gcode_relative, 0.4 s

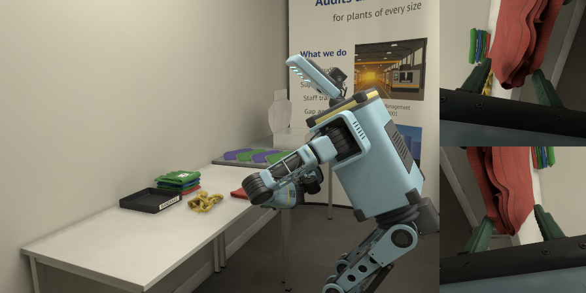R 448 -49 9, 96 9 -27, 28 -2 96, 65. L 457 60 12, 93 -26 -27, -28 2 -96, 66. Base. Camera -264 1657 616, 50 -85 -19, -87 -50 -4

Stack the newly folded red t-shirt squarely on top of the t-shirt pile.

T1 G91 G1 X0.0 Y0.1 Z-0.5 A0.0 B0.0 C0.0 S54.7
T2 G91 G1 X-0.3 Y-0.1 Z-0.3 A0.0 B0.0 C0.0 S55.6
